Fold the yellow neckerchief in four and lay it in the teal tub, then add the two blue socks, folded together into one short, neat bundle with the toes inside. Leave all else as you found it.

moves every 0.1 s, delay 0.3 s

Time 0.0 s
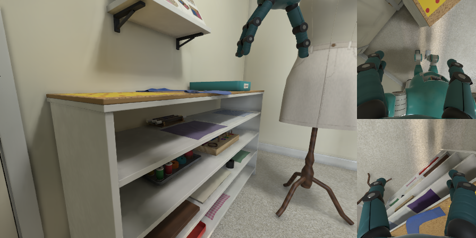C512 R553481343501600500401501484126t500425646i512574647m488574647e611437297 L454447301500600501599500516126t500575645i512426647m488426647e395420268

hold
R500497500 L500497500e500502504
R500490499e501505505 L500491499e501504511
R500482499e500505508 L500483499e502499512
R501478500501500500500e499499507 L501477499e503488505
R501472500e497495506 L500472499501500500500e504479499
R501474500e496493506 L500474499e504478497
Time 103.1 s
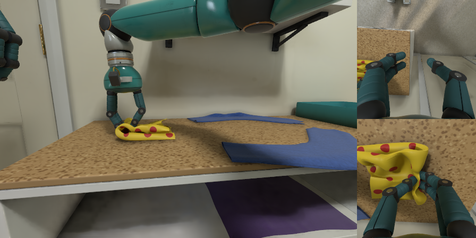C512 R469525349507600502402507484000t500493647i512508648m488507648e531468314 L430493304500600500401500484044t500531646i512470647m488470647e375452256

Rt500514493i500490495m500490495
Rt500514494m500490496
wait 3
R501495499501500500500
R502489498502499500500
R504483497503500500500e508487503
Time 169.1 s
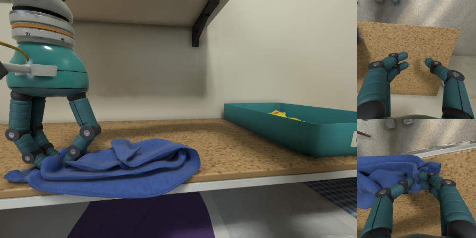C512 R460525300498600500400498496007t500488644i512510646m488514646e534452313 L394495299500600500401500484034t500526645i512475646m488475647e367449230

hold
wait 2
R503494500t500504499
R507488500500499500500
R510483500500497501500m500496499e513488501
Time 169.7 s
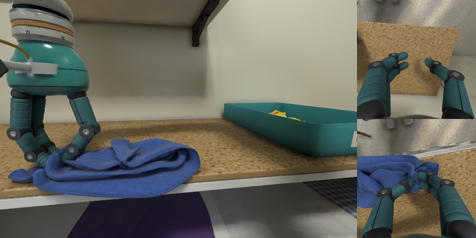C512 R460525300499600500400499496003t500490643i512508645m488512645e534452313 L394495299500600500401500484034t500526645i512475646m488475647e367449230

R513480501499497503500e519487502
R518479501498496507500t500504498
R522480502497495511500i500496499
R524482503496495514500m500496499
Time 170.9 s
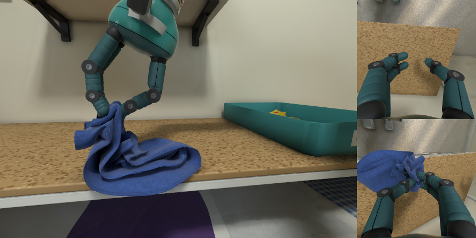C512 R481508302454588486414452485001t500491643i512507645m488511645e583454314 L394495299500600500401500484034t500526645i512475646m488475647e367448230

R514505503497498518500m500495499
R513507502497498518500
R513508502497498518500t500505498
R513509503497498517500i500496498
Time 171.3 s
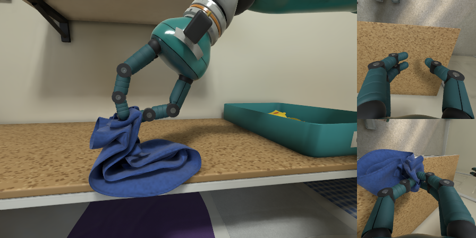C512 R486510303433572480430430485001t500491644i512507645m488511646e600465308 L394495299500600500401500484034t500526645i512475646m488475647e367448230

R513510504498498515500m500495498
R511510503499499512500
R509509502500499508500
R505506501500499504500i500495499
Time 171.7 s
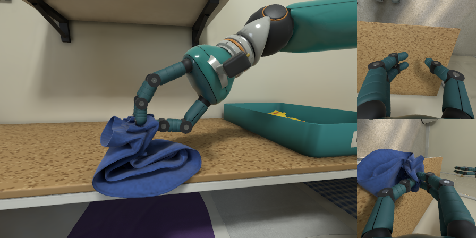C512 R491513304418552475450415487001t500491644i512507645m488511646e612477300 L394495299500600500401500484034t500526645i512475646m488475647e367448230

hold
hold
hold
Rm500494498
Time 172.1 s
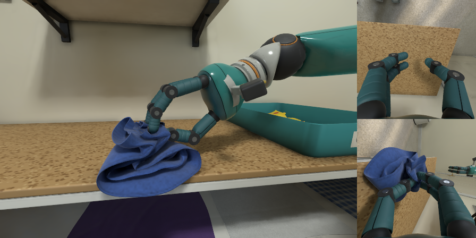C512 R494516305415545474456411487000t500491644i512507646m488511646e615481297 L394495299500600500401500484034t500526645i512475646m488475647e367448230

Rm500495498
Rt500500499i500500499m500498499
R500499500t500492501i500509500m500506500
R500498500t500487502i500515501m500510501
Rt500486502i500515501m500511501
R500499500t500491501i500509501
R500498500t500496500i500504500m500503500
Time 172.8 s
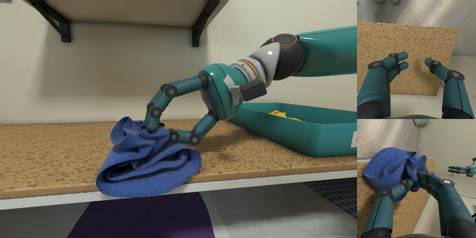C512 R494515305415546474456411487012t500485645i512513646m488515646e615481297 L394495299500600500401500484034t500526645i512475646m488475647e367448230

R503494501500500499500
R505491501501500498500
R505488501502501494500
R504487501502501491500
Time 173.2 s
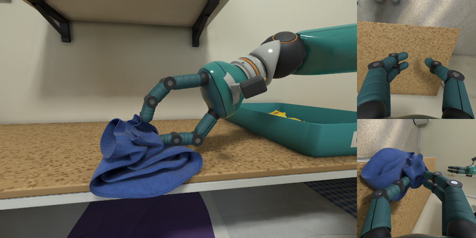C512 R494514305415546474456411487028t500477645i512522647m488522647e615480297 L394495299500600500401500484034t500526645i512475646m488475647e367448230

R502486500502500487500
R501487499502500484500e488472511
R499488499503501483500e483471513
R498488499504502483500
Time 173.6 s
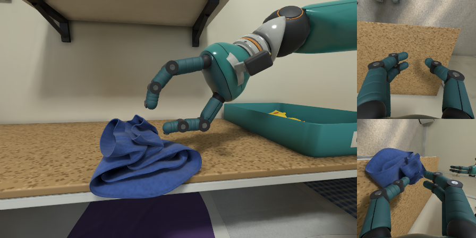C512 R496509306421557476445418485028t500476645i512522647m488522647e614472298 L394495299500600500401500484034t500526645i512475646m488475647e367448230

R497489499504502483500
R494491499503501482500
R491494498503501482500
R489495498503502483500
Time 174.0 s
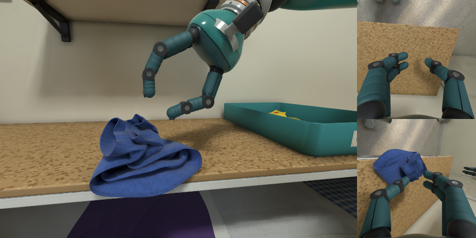C512 R496504305438576482426435482028t500476645i512522647m488522647e606461304 L394495299500600500401500484034t500526645i512475646m488475647e367448230

R489496497504503483500
R489497497504502483500e461477512
R488497497504502483500
R488497497504502483500
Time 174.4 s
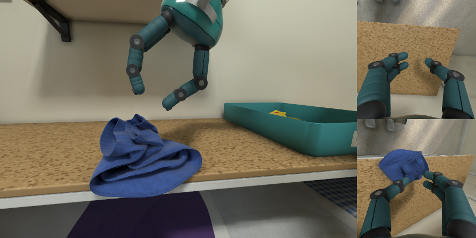C512 R492502305459590488411458481028t500476645i512522647m488522647e591453311 L394495299500600500401500484034t500526645i512475646m488475647e367448230

R488497497505502483500
R489497497505502483500
R490498497504502486500
R492499498503502489500
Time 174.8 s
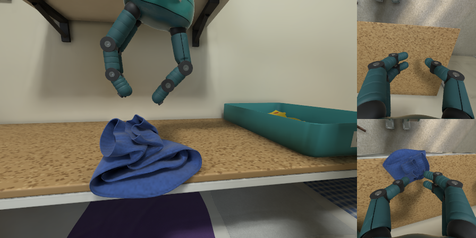C512 R488501304483598495403483482028t500476645i512522647m488522647e573444314 L394495299500600500401500484034t500526645i512475646m488475647e367448230

R496499499501501494500
R499500499500500498500
R500500500
hold
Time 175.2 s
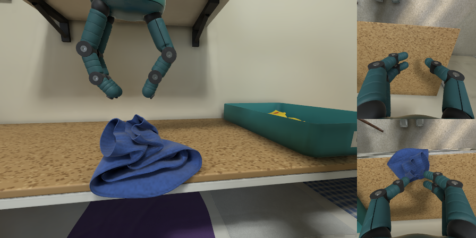C512 R485501303500600500401500484028t500476645i512522647m488522647e560440314 L394495299500600500401500484034t500526645i512475646m488475647e367448230

R499500500500500499500t500496500i500504500m500505500
R496500498501500495500t500488500i500513500m500513500
R493500497502500491500t500480500i500521500m500521500
R490500496502500487500t500475500i500526500m500526500
R487501496502500484500t500479500i500521500m500521500
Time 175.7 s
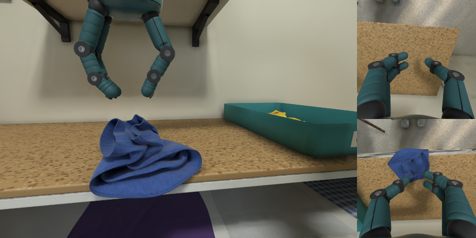C512 R485501303501600500401501484032t500475645i512524647m488524647e557440313 L394495299500600500401500484034t500526645i512475646m488475647e367448230

R486502495502500483500t500487500
R487504495502500484500e457496487
R491508496502500487500e465500489
R494512497502500489500
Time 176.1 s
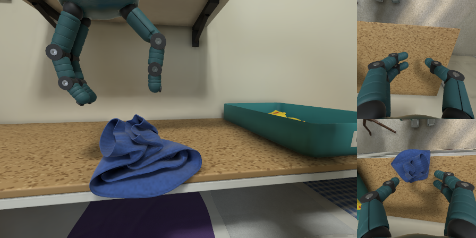C512 R481501301522598503404522484084t500449646i512550647m488550647e540438310 L394495299500600500401500484034t500526645i512475646m488475647e367448230

R496516498502500491500
R497518498501500493500
R502515499501500495500e490502496
R509511500501500496500e498493496
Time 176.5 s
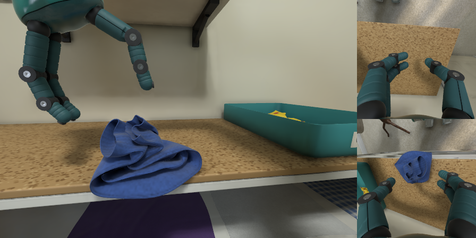C512 R478505300540591506410540486090t500446646i512553647m488553647e527440306 L394495299500600500401500484034t500526645i512475646m488475647e367449230

R518505502e511490501
R524500503e522493507
R528498504500500502500e529492509
R529498504499500503500e532493509
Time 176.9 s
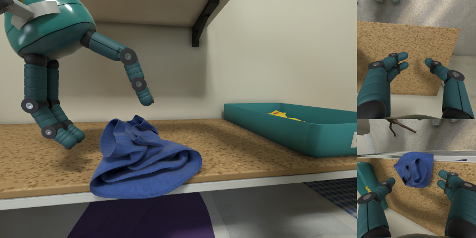C512 R480510300547588508413547486090t500446646i512553647m488553647e526439305 L394495299500600500401500484034t500526645i512475646m488475647e367449230

R529499505499500503500e534494508
R528500505499500503500
R528500505499500504500
R528501505500500505500
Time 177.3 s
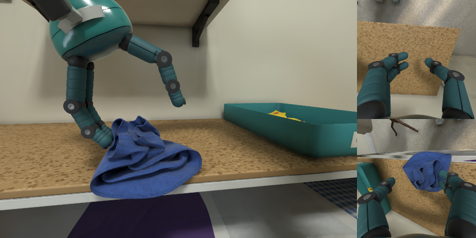C512 R492510302544590507412545486090t500446646i512553647m488553647e539436309 L394495299500600500401500484034t500526645i512475646m488475647e367449230

R528502505500500505500
R527502506499500505500
R524500506499500506500
R521498505499500507500
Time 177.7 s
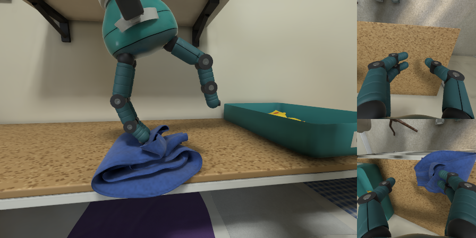C512 R504510304538592507409538485090t500446646i512553647m488553647e555435312 L394495299500600500401500484034t500526645i512475646m488475647e367448230

R514492504498500509500
R506486503498500511500
R495484502498500514500
R486484500498500515500
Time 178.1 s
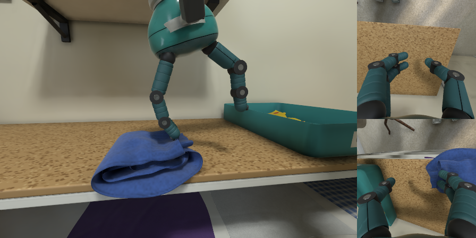C512 R513510306528596505405529485090t500446646i512553647m488553647e571436311 L394495299500600500401500484034t500526645i512475646m488475647e367448230

R483486500498500514500
R484490500498500511500
R490495500499500507500
hold
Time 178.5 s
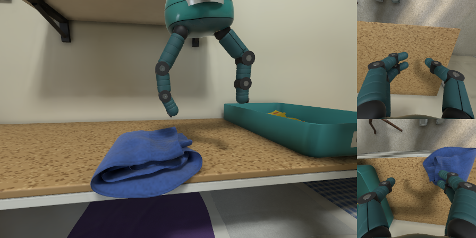C512 R510503307508600502402508484090t500446646i512553647m488553647e580436309 L394495299500600500401500484034t500526645i512475646m488475647e367448230

hold
hold
R499500500500505500500t500492500i500508500m500508500
R497501500500510500500t500484500i500515500m500515500
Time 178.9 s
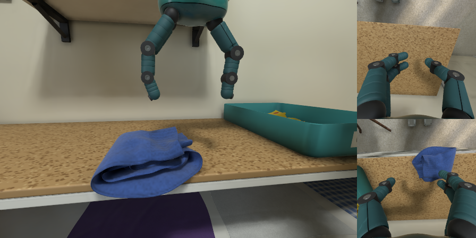C512 R506501307500600500401500484090t500446646i512553647m488553647e581436309 L394495299500600500401500484034t500526645i512475646m488475647e367448230

R495502500499514500500t500482500i500518500m500518500
R495503500499516500500i500513499m500514499
R495503499500517500500
R494502499500518500500t500498500m500502500
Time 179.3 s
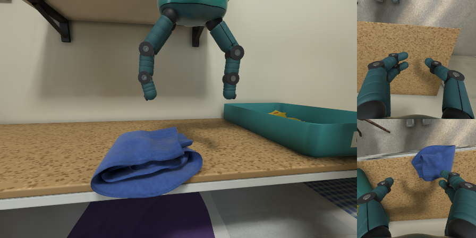C512 R505502307500600500400500493111t500435646i512563647m488563647e580436309 L394495299500600500401500484034t500526645i512475646m488475647e367448230

R494502500500518500500i500501500
R495502500500518500500e493494499
R495503500500517500500
R494502500500517500500
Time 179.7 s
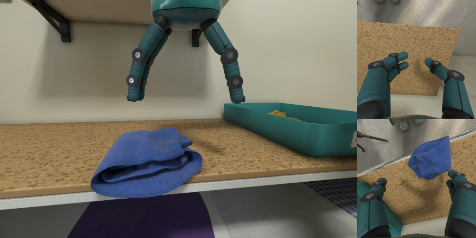C512 R503503306500600500402500520126t500426646i512572646m488573647e578436310 L394495299500600500401500484034t500526645i512475646m488475647e367448230

R494503500500518500500
R494502500500518500500
R495502500500518500500
R495502500500518500500
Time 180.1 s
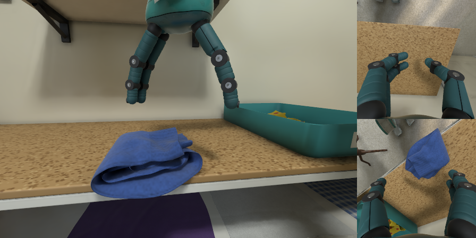C512 R501504306500600500410500545126t500426646i512573647m488573647e575434310 L394496299500600500401500484034t500526645i512475646m488475647e367449230

R494503500500517500500
R494503500500517500500e493495499
R494502500500518500500e493494498
R495502500500518500500e494496499
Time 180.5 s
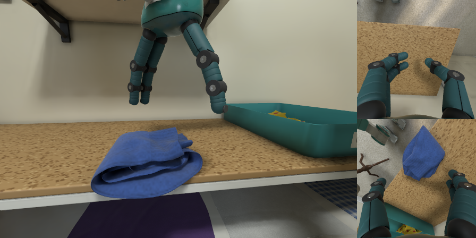C512 R498505306500600500426500567126t500426646i512573647m488573647e572434310 L394495299500600500401500484034t500526645i512475646m488475647e367449230

R495503500500517500500e494498500
R494502500500517500500e494498500
R494503500500518500500e494496499
R494504500500518500500
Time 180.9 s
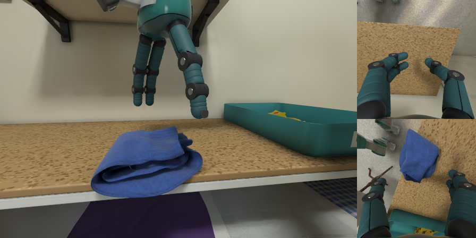C512 R496506306500600500446500584126t500426646i512573647m488573647e569432309 L394495299500600500401500484034t500526645i512475646m488475647e367448230

R495509499500516500500
R496516499500514501500
R498523500500510501500
R498527500501507500500
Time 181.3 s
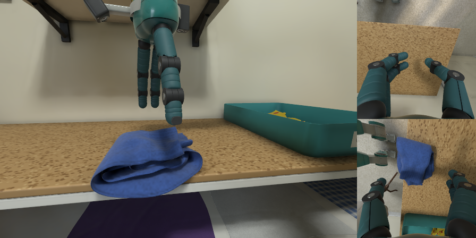C512 R493508306500600500470500595126t500426646i512573647m488573647e566431309 L394495299500600500401500484034t500526645i512475646m488475647e367448230

R499526500501504500500
R499523500
R500519500
R500515500500500500500e496504502
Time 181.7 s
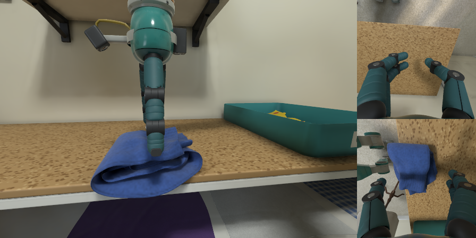C512 R492518306500600501483499599126t500426646i512573647m488573647e563435312 L394495299500600500401500484034t500526645i512475646m488475647e367448230

R500508500
hold
hold
Rt500504500i500496500m500496500
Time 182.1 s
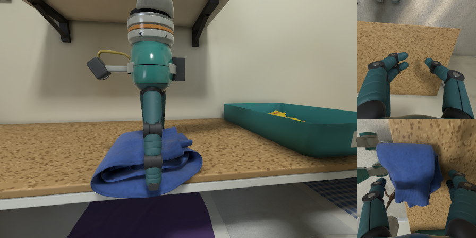C512 R492525306500600501484499599126t500426646i512573647m488573647e561438313 L394495299500600500401500484034t500526645i512475646m488475647e367448230

Rt500511500i500488500m500489500
R500500500t500511500i500488500m500489500
Rt500510499i500489499m500490499
Rt500507499i500489499m500490499
Rt500506500i500488500m500489500
